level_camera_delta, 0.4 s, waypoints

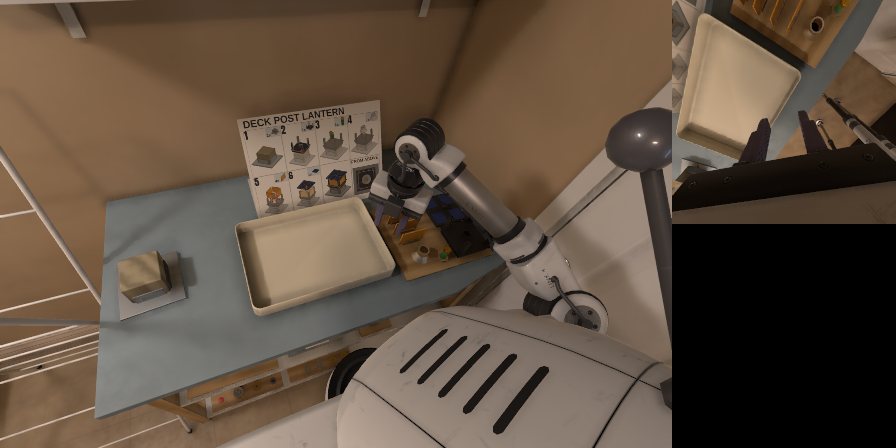R 165 549 416, 0 100 0, 89 0 -45, 40. Base. Camera 789, 7 80 60, 100 -9 0

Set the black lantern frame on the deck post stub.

R640547558500541499500 B500500500
